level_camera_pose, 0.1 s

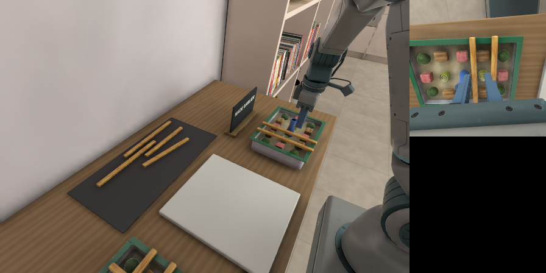R 330 419 628, 0 100 1, -53 1 -85, 24. Base. Camera 537, 3 62 79, 100 -4 0
R582605407500600501447501415024 B500500500

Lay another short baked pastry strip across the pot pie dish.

R571603407500600500461500408024
